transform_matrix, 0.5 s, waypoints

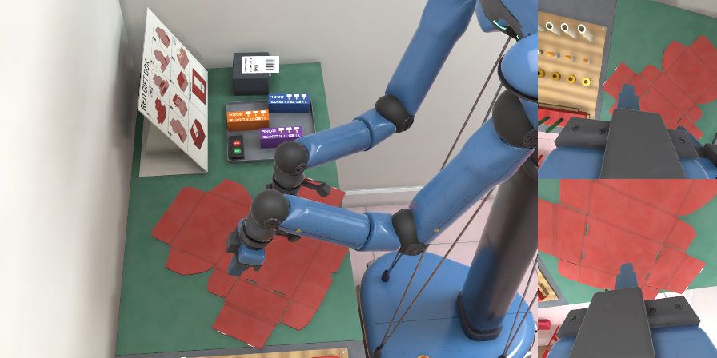R 509 41 131, 12 0 -99, 0 -100 0, 0. L 621 235 220, 36 0 -93, 0 -100 0, 0. Base. Camera 571 1066 1529, -2 -64 -77, -100 7 -3
right matrix: 0.993 0.000 0.116 0.509 0.000 -1.000 -0.004 0.041 0.116 0.004 -0.993 0.131; gripper: 0.000
left matrix: 0.934 0.003 0.358 0.621 0.003 -1.000 0.000 0.235 0.358 0.001 -0.934 0.220; gripper: 0.000
base: 0.000 0.000 0.000

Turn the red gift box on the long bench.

right matrix: 0.993 0.000 0.118 0.507 0.000 -1.000 -0.001 0.041 0.118 0.001 -0.993 0.132
left matrix: 0.933 0.003 0.361 0.619 0.003 -1.000 0.000 0.235 0.361 0.001 -0.933 0.222
base: 0.007 0.003 -0.014
